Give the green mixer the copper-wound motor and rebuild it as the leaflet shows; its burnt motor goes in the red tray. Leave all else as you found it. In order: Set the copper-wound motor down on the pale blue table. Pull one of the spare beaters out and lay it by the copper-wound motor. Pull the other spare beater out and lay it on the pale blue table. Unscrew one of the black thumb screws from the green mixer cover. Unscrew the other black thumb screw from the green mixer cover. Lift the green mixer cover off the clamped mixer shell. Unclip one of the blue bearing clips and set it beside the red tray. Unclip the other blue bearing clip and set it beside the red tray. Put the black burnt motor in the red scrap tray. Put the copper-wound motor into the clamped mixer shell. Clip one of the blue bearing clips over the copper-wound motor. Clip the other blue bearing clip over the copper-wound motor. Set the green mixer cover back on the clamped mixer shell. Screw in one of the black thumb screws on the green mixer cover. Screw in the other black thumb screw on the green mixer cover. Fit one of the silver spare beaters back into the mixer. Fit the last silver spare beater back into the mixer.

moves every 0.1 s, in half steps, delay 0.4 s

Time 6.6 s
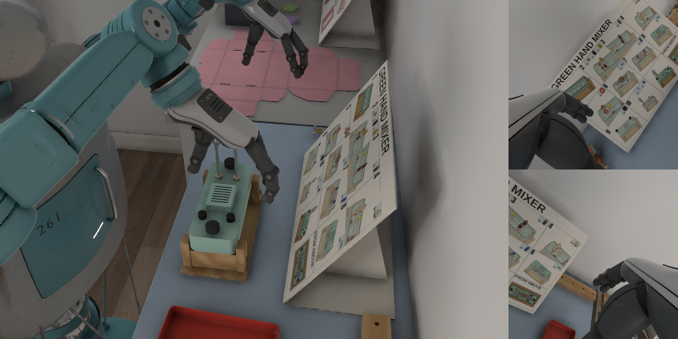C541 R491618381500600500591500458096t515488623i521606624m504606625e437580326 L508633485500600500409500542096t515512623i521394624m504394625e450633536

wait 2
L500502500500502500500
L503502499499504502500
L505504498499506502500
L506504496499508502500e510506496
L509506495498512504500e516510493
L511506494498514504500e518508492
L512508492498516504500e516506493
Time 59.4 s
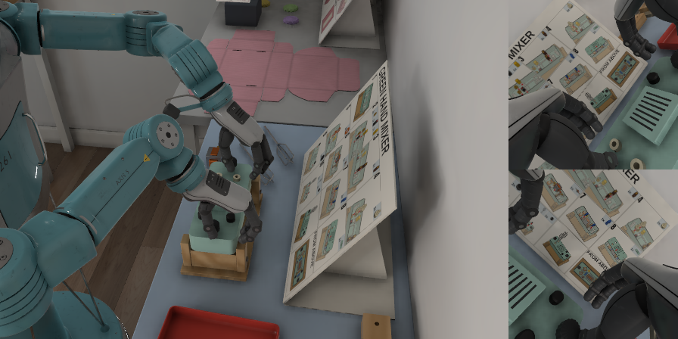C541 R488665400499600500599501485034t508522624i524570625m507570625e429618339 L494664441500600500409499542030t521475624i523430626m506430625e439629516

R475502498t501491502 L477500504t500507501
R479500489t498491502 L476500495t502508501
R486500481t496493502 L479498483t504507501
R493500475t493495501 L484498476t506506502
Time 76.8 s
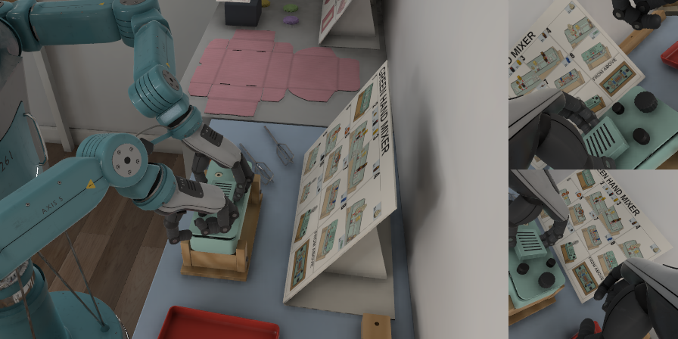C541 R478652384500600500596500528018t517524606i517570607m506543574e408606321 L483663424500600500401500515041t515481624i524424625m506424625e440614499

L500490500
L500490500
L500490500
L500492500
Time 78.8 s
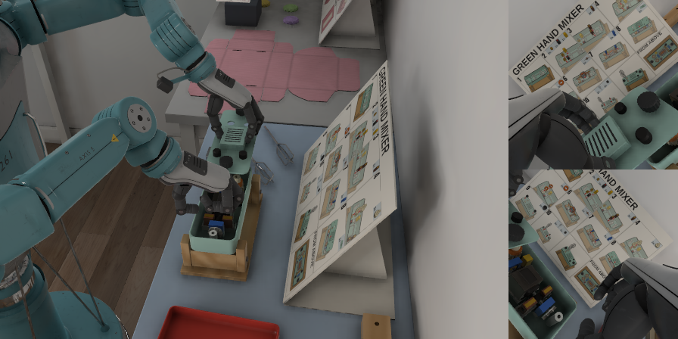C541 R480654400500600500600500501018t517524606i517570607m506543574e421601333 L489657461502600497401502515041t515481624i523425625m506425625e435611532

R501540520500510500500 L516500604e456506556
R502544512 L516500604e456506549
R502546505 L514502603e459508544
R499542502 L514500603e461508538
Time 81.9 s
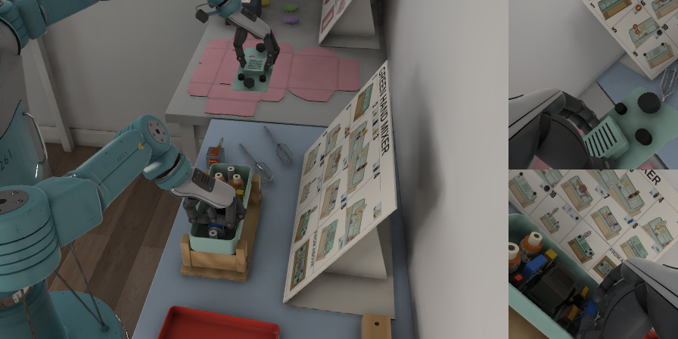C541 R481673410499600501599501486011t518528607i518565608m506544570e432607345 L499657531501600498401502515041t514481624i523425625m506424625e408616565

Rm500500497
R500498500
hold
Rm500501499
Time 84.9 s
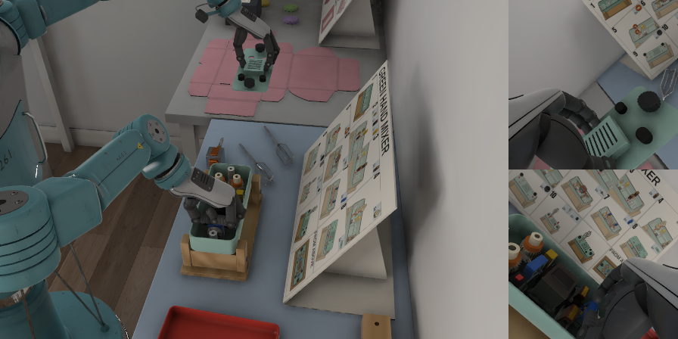C541 R481672410500600501599500486005t517534605i517565608m506543574e432608345 L499657531501600498401502515041t516481625i525425625m506425625e408616565

Rt501509497i502487494m500500497
Rm500500497
Rt501504500i502490496m500500497
Rt501505499i501489496m500500497
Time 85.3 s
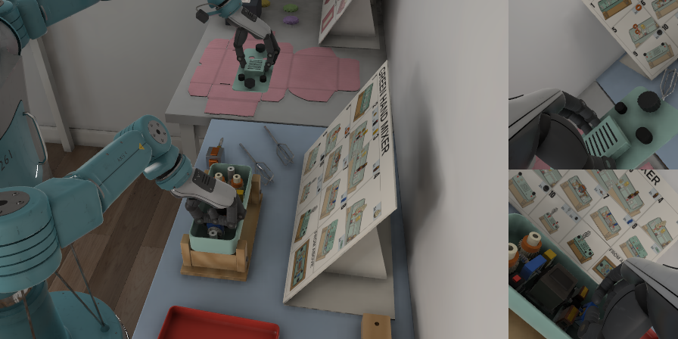C541 R481673410500600501599500485000t519541602i519559606m506543572e432608345 L499657531501600498401502515041t516481625i525425625m506425625e408616565

Ri500488495m500500497
R492498503t500502500i499491495m500500499
R492486503t499492504i498500499m500500504
R495478502t498483505i497510501m500500506
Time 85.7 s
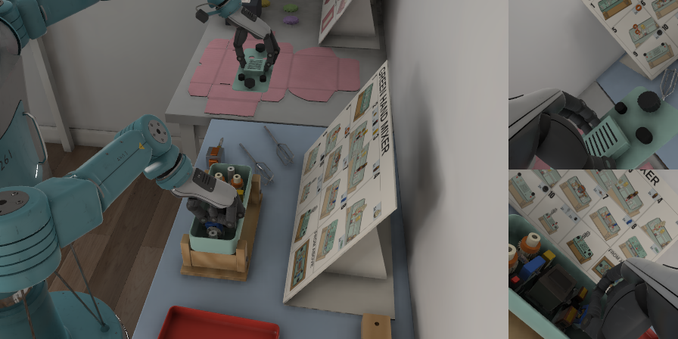C541 R481672409500600501599500485000t519545601i522556605m506543568e432608345 L499657531501600498401502515041t516481625i525425625m506425625e408616565

R500478500t498482505i497515502m500500506 L500498500
R500486500t499486502i497512502m500500504
hold
R500498500i499502500
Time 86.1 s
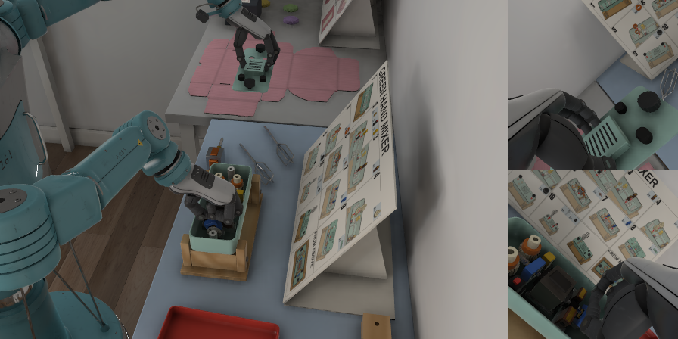C541 R481670410499600501599501486000t519541604i521555605m506543569e431607345 L499657531501600498401502515041t516481625i525425625m506425625e408616565

hold
hold
R500508500
R500518500
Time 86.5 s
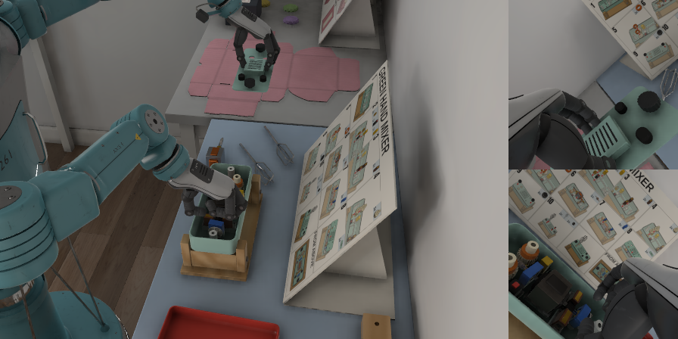C541 R481668410500600501599501486018t517524607i517569608m506543574e431606345 L499657531501600498401502515041t516481625i525425625m506425625e408616565

R500526500
R500526500
R500518500
R500508500
hold
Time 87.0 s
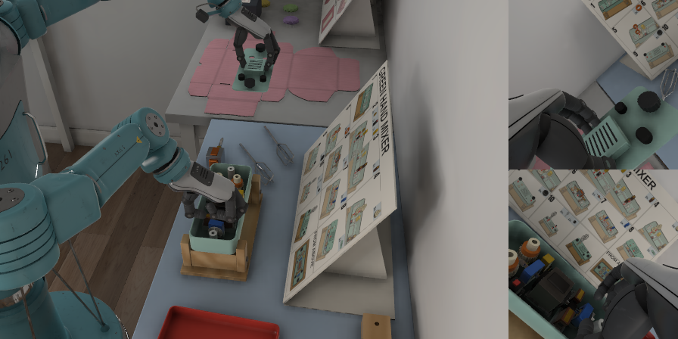C541 R481670410500600501599500486018t517524607i517570608m506543574e431606345 L499657531501600498401502515041t516481625i525425625m506425625e408616565

hold
Rt500504500i500496500
Rt500505500i500495500
Ri501495500
Ri501495500
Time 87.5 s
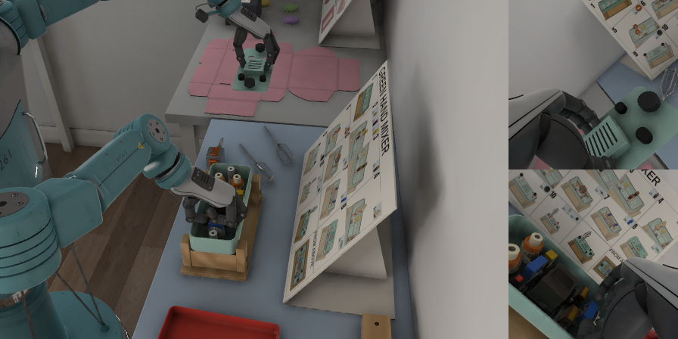C541 R481672410499600501599501486018t517524606i517570608m506543574e432608345 L499657531502600498401502515041t516481625i525425625m506425625e408616565

Rt501503500i500501500
Rt501503500i500501500
Rt500502499i500496499
Rm500500498
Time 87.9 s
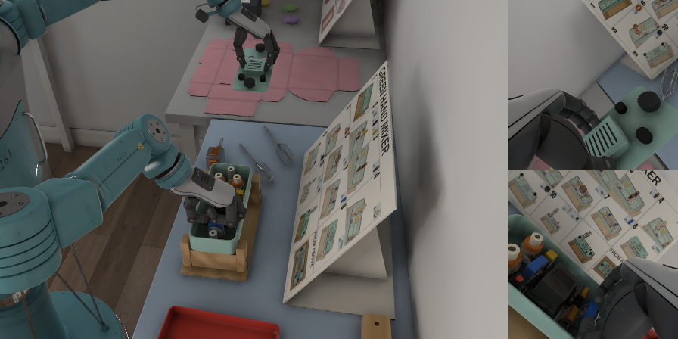C541 R481672410499600501599501486013t517527607i518565608m506543574e432608345 L499657531501600498401502515041t516481625i525425625m506425625e408616565

Ri500494499
Ri501495499m500500498
Rt500503498i501494498m500500498
hold
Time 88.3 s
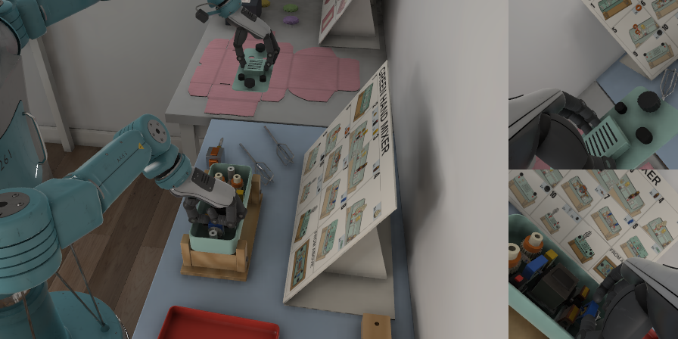C541 R481672410500600501599501486011t517528607i518565608m506543574e432608345 L499657531501600498401502515041t516481625i525425625m506425625e408616565

hold
R498498499t500505497i501493497m500500498
R498490499
R498480499t500506497i501492497
R499470497
R503460486t501507497i502491496m500501499e489474491
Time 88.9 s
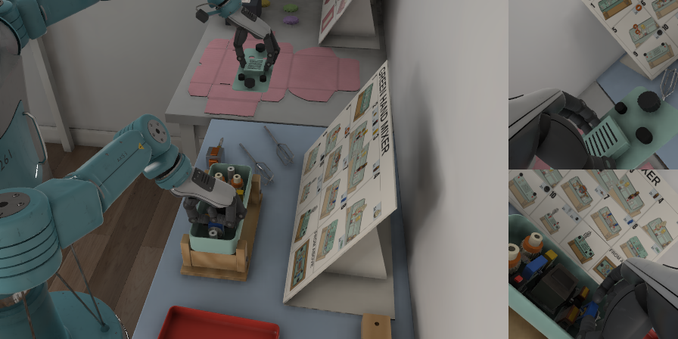C541 R481672410500600501599500486011t517528607i518565608m506543570e432608345 L499657531501600498401502515041t516481625i525425625m506425625e408616565

R508456469
R517470438t501508496i502490495m500500498
R523494410t501510495i502488495
R524522404
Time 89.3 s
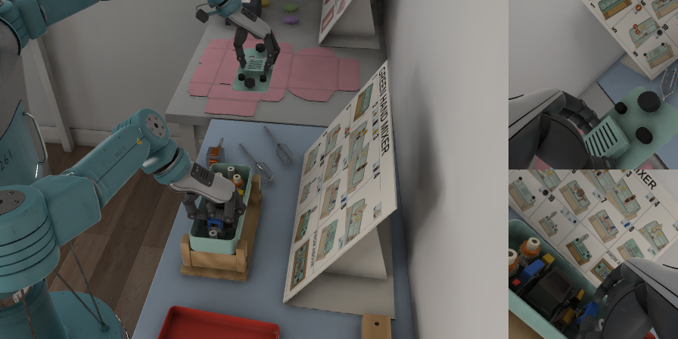C541 R481669410500600501599500486011t517528607i517565608m506543569e431607345 L499657531501600498401502515041t516481625i525425625m506425625e408616565

R520546418t501511495m500500499
R513570451t501512495i502487494m500501499e486532477
R506588481e503532497
R502588496t501513494i502486493m500500499
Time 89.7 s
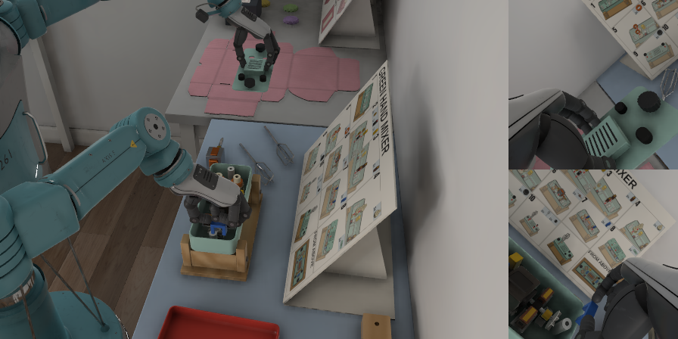C541 R484663398500600501599500486011t517528607i518564608m506544567e425605336 L499657531501600497401502515041t516481625i525425625m506425625e408616565

R500576500t501514493m500500499
R498556499
R500538500t501515492i501485492m500500499
R500518500
